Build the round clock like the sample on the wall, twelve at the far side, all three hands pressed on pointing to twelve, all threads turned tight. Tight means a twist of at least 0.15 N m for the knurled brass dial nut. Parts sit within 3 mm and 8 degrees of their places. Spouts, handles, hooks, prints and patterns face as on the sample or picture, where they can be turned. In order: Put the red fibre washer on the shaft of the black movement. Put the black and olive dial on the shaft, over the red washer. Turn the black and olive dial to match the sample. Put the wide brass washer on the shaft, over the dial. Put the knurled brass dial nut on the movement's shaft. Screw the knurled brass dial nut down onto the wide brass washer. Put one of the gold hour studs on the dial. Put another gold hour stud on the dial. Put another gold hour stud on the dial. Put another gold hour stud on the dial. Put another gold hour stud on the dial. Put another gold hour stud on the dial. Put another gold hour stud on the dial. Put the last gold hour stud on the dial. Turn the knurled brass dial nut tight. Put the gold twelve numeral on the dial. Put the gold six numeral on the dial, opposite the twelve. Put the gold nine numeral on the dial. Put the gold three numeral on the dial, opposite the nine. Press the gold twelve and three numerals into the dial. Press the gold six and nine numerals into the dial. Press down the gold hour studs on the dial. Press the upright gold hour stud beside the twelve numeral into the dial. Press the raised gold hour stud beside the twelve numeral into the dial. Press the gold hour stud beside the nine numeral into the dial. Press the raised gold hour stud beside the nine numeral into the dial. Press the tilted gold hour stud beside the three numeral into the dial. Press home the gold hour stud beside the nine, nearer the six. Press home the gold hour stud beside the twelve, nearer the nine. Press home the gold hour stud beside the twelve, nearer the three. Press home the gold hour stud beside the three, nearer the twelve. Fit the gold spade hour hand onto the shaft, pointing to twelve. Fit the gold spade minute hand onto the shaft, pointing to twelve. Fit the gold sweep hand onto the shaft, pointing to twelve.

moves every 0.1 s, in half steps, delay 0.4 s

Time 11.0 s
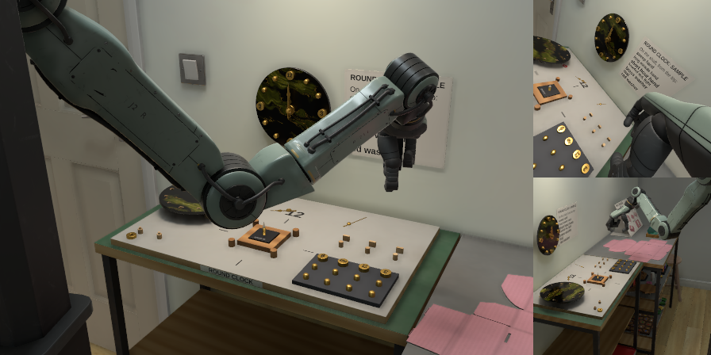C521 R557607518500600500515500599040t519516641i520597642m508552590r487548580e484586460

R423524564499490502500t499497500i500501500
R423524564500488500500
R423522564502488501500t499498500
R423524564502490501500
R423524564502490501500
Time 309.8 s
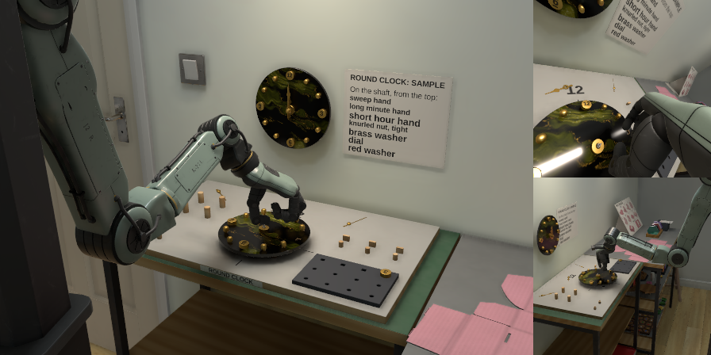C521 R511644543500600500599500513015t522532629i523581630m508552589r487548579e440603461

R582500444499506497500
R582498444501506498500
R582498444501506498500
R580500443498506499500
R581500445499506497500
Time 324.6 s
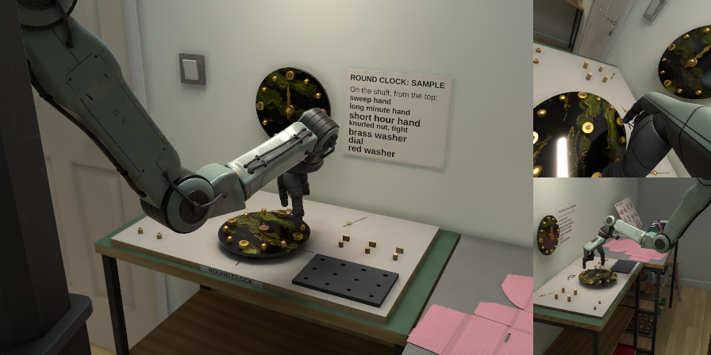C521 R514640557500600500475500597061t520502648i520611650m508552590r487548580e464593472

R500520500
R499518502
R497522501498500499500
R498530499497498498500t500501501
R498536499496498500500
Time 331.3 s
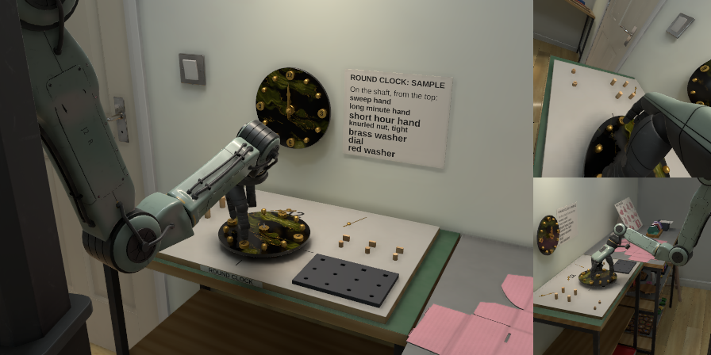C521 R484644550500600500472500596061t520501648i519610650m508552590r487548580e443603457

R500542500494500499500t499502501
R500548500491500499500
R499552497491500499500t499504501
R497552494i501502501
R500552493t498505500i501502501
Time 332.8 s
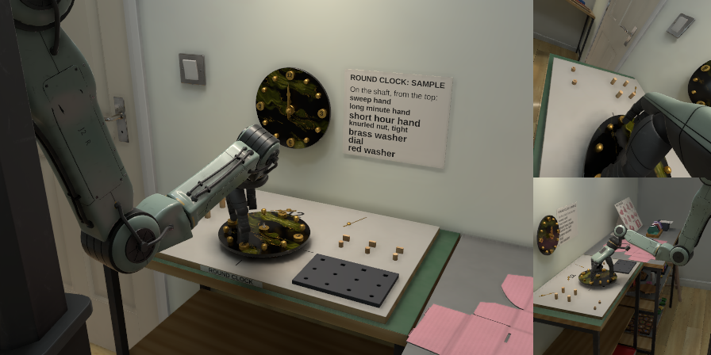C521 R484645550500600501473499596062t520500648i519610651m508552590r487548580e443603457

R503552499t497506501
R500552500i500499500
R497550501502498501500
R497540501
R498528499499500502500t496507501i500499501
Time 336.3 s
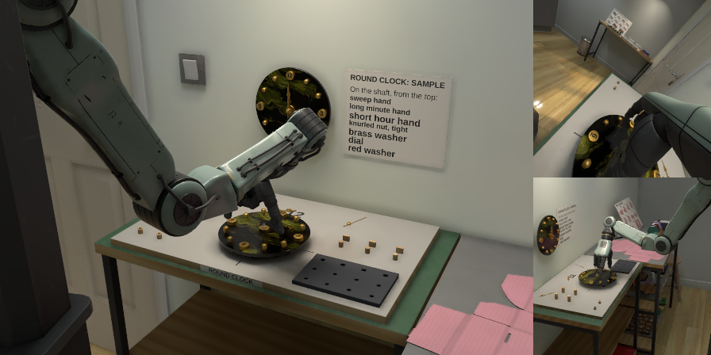C521 R492640544499600501414498551083t519487647i519625648m508552590r487548580e461594472

hold
hold
hold
hold
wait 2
R500512500
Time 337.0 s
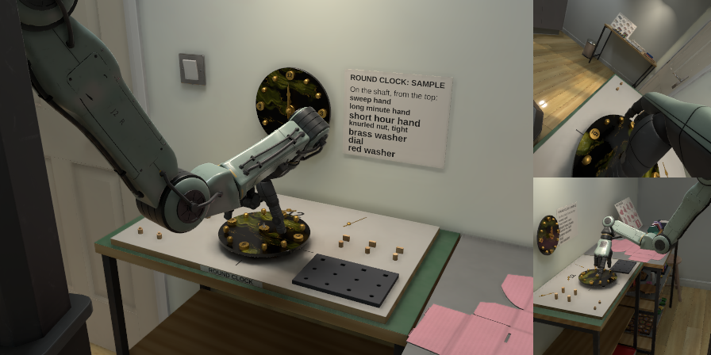C521 R493640544499600501413499549083t519487647i519625648m508552590r487548580e462593473

R500522500
R500522500
R500518500
R500520500
R500522500498500499500
R498528499498500499500
R497538501t501503501i500497501
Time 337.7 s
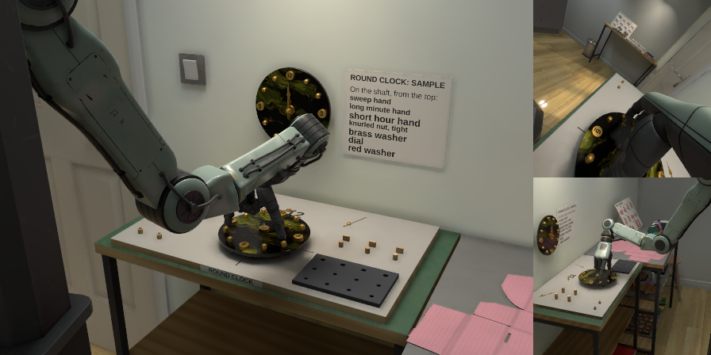C521 R493644544499600501413499549083t519487647i519625648m508552590r487548580e462594473

R495544497497500498500
R491546492t503507503i503494503
R491544492t503508503i505493503
R490544497t504509503i507492504
R494544499495498501500t504510504i508492504
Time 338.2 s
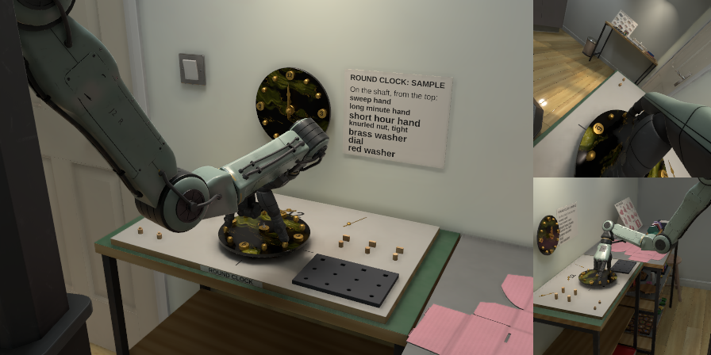C521 R493646544501600501413500549090t518482646i515629646m508552590r487548580e462593473

R498542499t505512504i509492504
R500528496t508510504i509495502
R502526489497498501500t506508503
R497526485i506493503
R497528482499498502500i506492503
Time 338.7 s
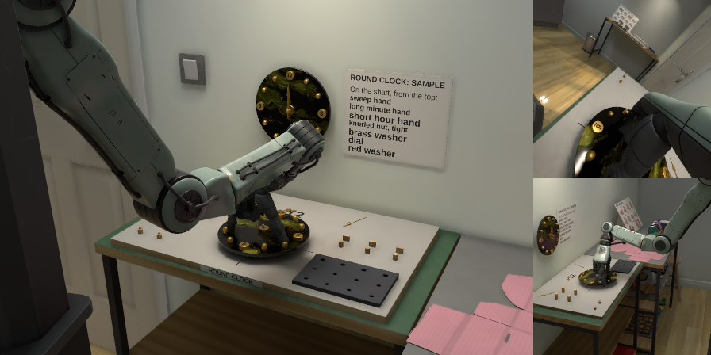C521 R493649546501600501413500550083t518486647i518626648m508552590r487548580e462593473

R492528482t507506502i506490503
R487528483499498506500t508505502i506489503
R486526487t510505502i506488504
R490528494499498506500i506488504
R494528494497498505500t513507503i505486504
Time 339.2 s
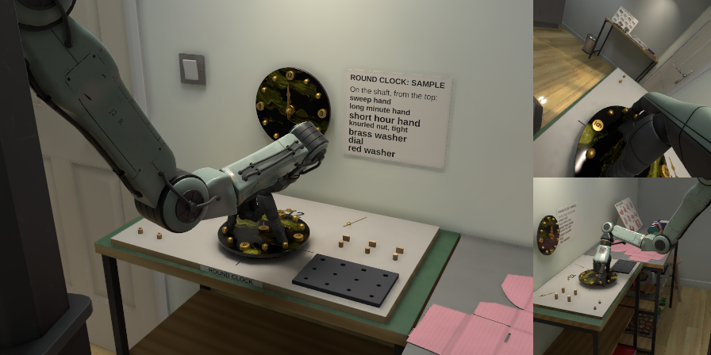C521 R494648545502600502413501550082t516489648i519628647m508552590r487548580e461594473

R496526491t513508503i505486504
R497516489496500502500t513508503i504485504
R497504489
R495494488t513508503i503487503
R494486490
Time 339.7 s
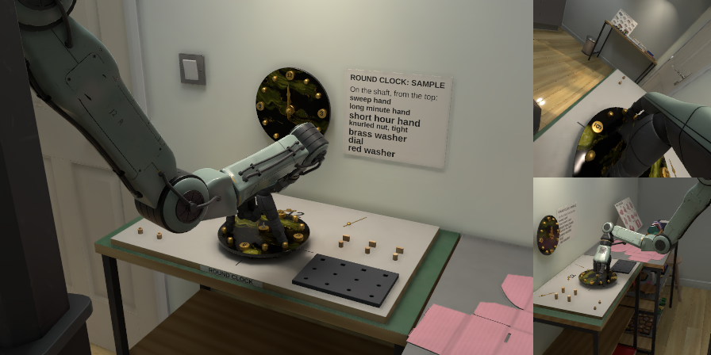C521 R493648545500600502413499549083t517486647i521623649m508552590r487548580e462593473

R497482494t509501500
R500478500t496496499i497510498
R502474501t491493498i496514497
R502470501t491494498i496513497
R500480500
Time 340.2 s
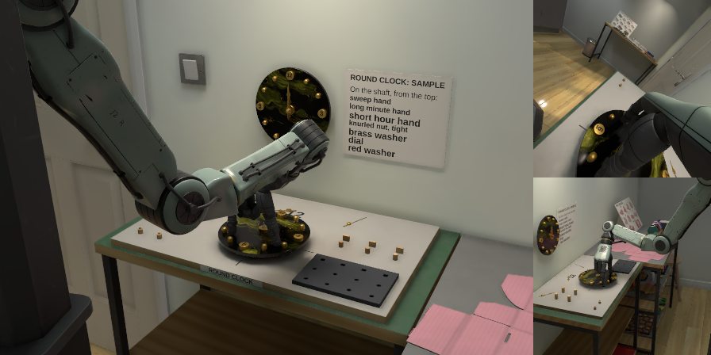C521 R492645543499600501413499549067t530494650i524610652m508552590r487548580e461594472

Rt497498499i499502499
hold
hold
hold
hold
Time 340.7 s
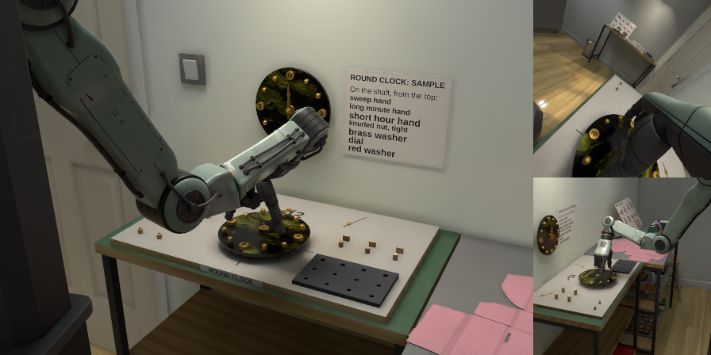C521 R493640544499600501413499550081t520488648i520622649m508552590r487548580e462593473

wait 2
R509500517
R519500534
R530500552
R535502562
R535500562
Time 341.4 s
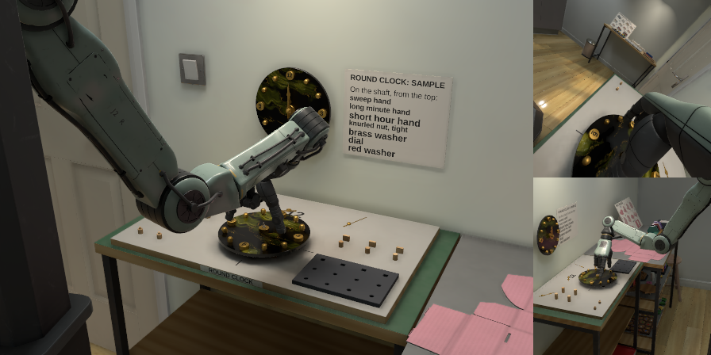C521 R493640544499600501413499550081t519487647i520621650m508552590r487548580e463593474

R530498552
R520498537
R512498523
hold
hold
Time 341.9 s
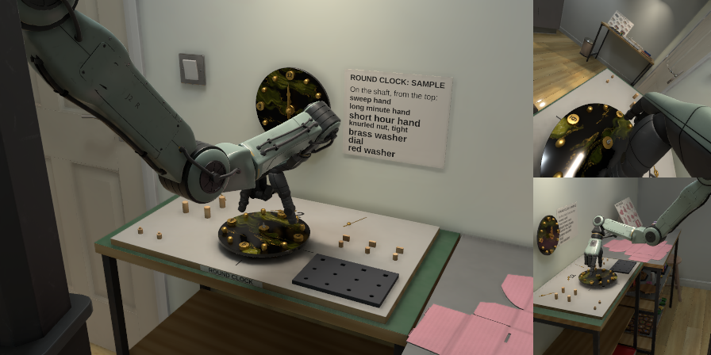C521 R501640559498600500413499549081t519487647i520621650m508552590r487548580e473581487

hold
hold
hold
hold
hold
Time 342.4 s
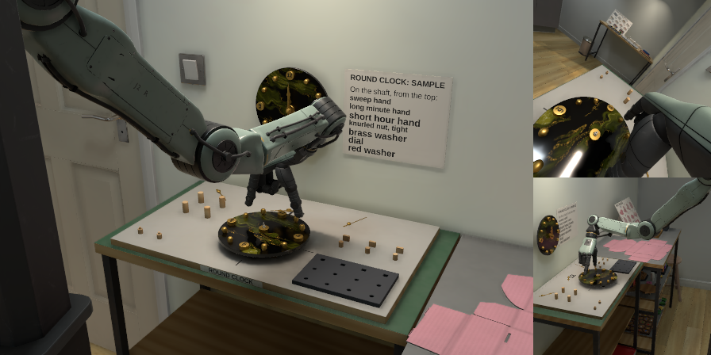C521 R503640563499600501413499549081t519487647i520621650m508552590r487548580e475578489

R500512500
R500522500
R500522500
R500520500
R500520500
R500522500
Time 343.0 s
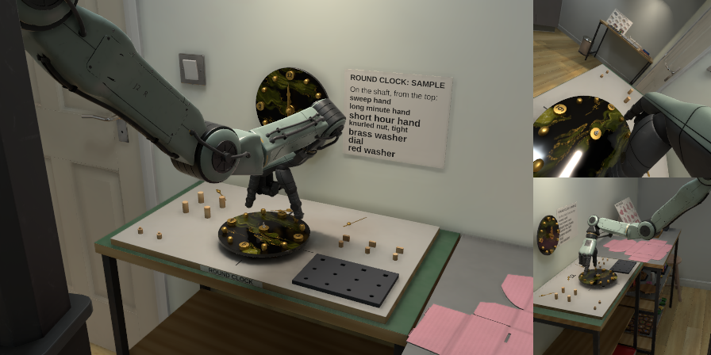C521 R503642563499600501413499549081t519487647i520621650m508552590r487548580e475578489

R499530497498500499500t500502501
R499534497
R498542496499500502500t501505502i500503499
R494548494498500499500i500503499
R489548498t501506502
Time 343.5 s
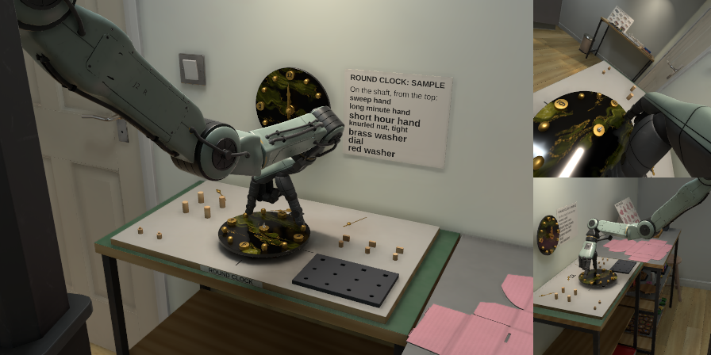C521 R504645563501600500413501550084t519484646i520622649m508552590r487548580e475577490

R488548505
R493548508t502507502
R498548508t502508503i501503499
R500550504496500500500t501509503i501503499
R502550501t500510503
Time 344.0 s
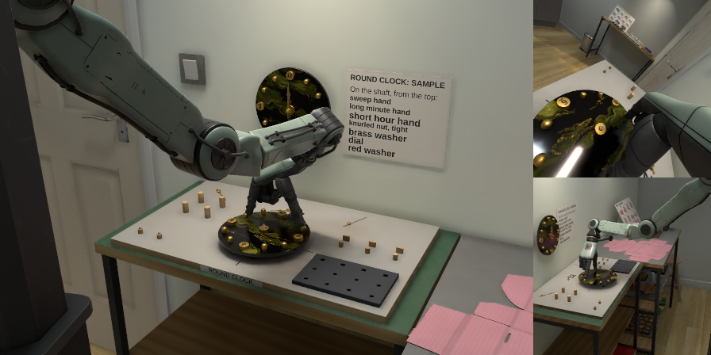C521 R504646563501600502413500549086t519483646i519624649m508552590r487548580e475577490

R501548494t498511503i500501500
R498546487500500504500t497512503i501500500
R493540484t496513503i501502499
R493540484505498515500
R492538490t498514504i503501500
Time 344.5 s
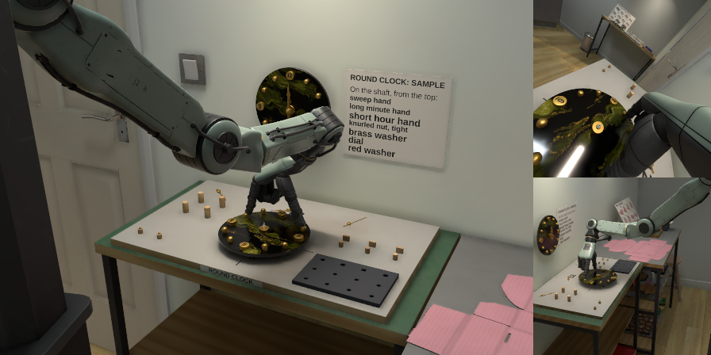C521 R505647564504600499413504550087t523483646i519625648m508552590r487548580e475576492

R493538496t500515505
R497538498t501516505i503499501
R500536496t501517505
R501524494t500517505
R500512493
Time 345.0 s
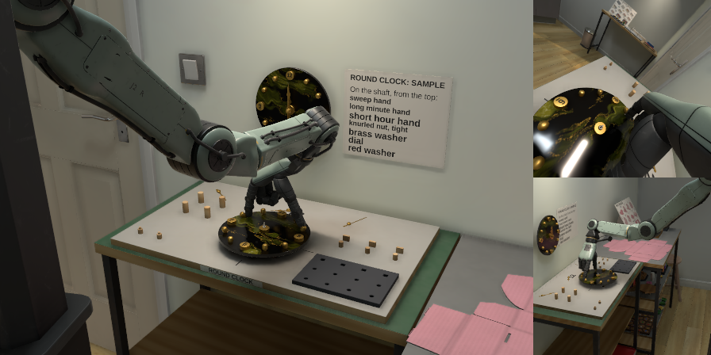C521 R504647564505600499414505551087t518483646i519626648m508552590r487548580e474578490

R499504495t500516504
R497496498i500499501
R494490499i499499500
R496484500t500508502
R498474499t500492499i499501500
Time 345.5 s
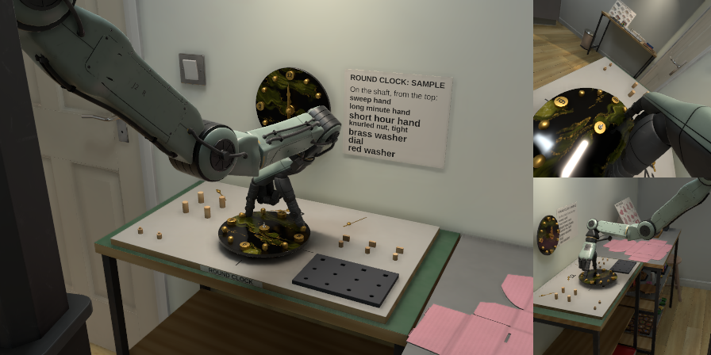C521 R505646563503600499414503550081t519489648i521626648m508552590r487548580e474578490

R500470500t500488497
R501482498t500489497
hold
hold
hold
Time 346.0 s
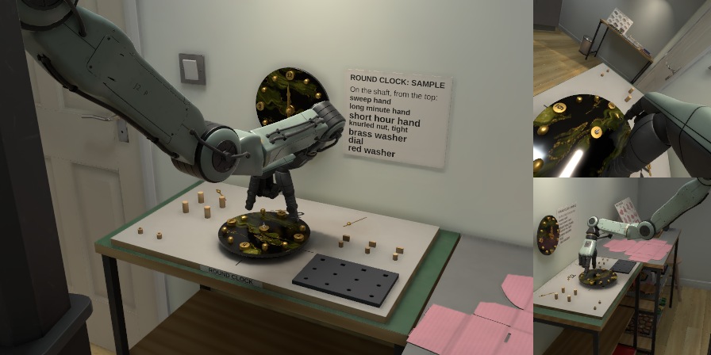C521 R504641563499600501413499550075t519494649i520624649m508552590r487548580e475578489

Rt501499500
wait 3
R496500500500506500500
R494500499500516500500
R490500497500526500500
R489500496500532500500
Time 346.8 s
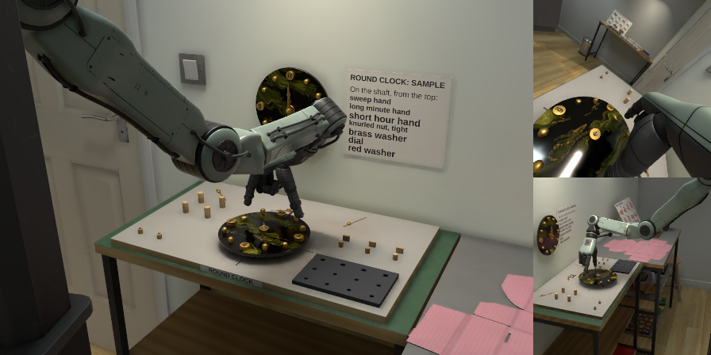C521 R504640563498600501413498550083t520487647i520625648m508552590r487548580e475578489

R489500496500534500500
R489500496500534500500
R488500497501536498500
R488502497501536498500
R487502495500534500500
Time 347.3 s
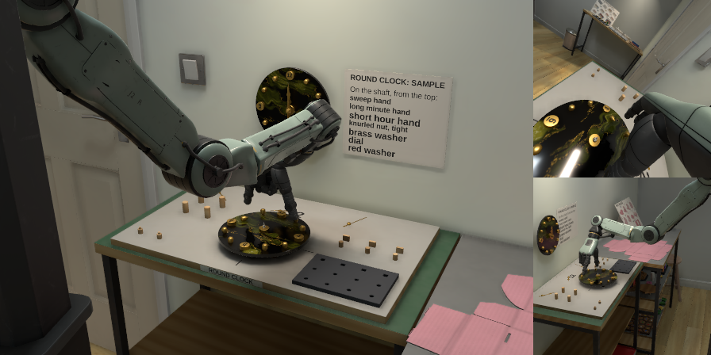C521 R501640562499600501425499567083t520487648i520625648m508552590r487548580e469586482

R487500495500534500500
R488500497500536500500
R488502497500536500500
R489502496500534500500
R489500496500534500500
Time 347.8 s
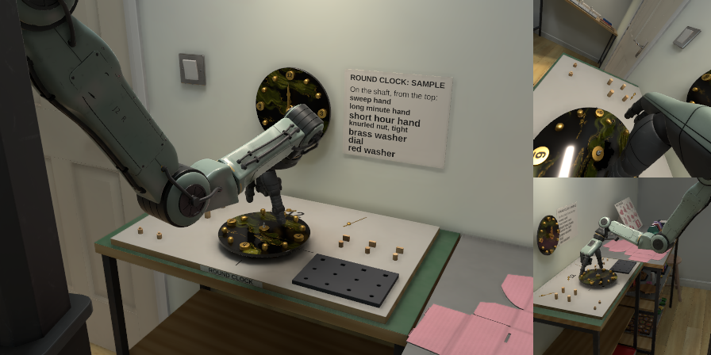C521 R498640561499600501455499589083t520487648i520625648m508552590r487548580e459594473

R489500496501534498500
R488500497501536498500
R486500496500536500500
R487500495500534500500
R489502496500534500500
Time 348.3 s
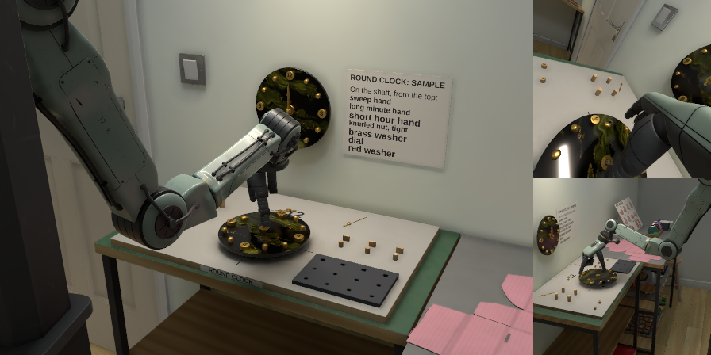C521 R495640560500600501487499599083t520487648i520625648m508552590r487548580e450600466

R489500498501536498500
R488500497501536498500
R486500496500534500500
R489500496500530500500
R490500497500526500500
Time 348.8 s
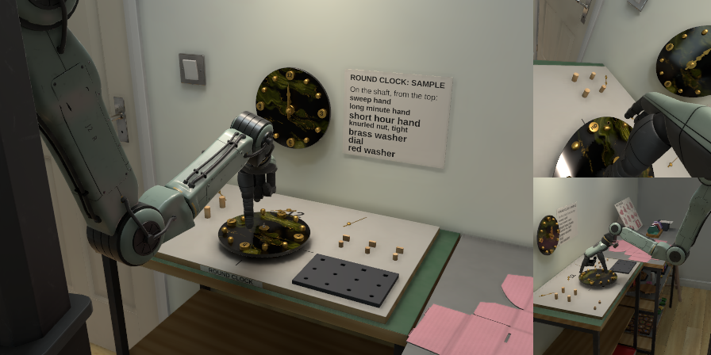C521 R492640559500600501518499598083t520487648i520625648m508552590r487548580e442603459

R494502499500518500500
R497500501500510500500
hold
hold
R500512500
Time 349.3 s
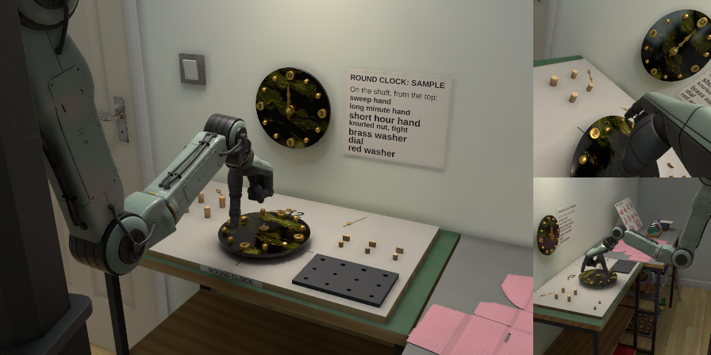C521 R489640558501600501546498589083t520487648i520625648m508552590r487548580e437604456

R500522500
R500522500
R500520500
R500520500
R499522497497500501500
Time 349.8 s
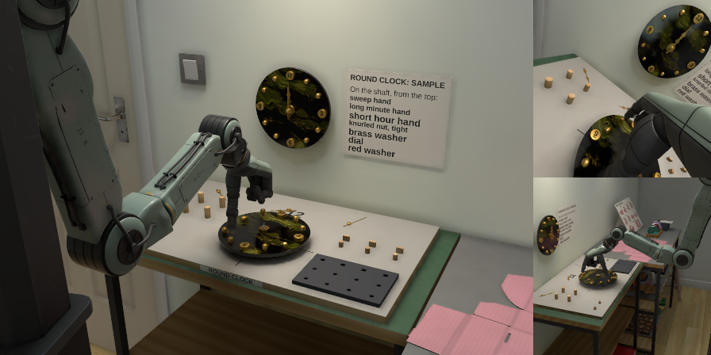C521 R489641559501600501548499588083t520487648i520625648m508552590r487548580e437604456

R499528497
R498536499
R497544501494502503500t500501500i500498501
R495550501493500505500
R496550500493500505500
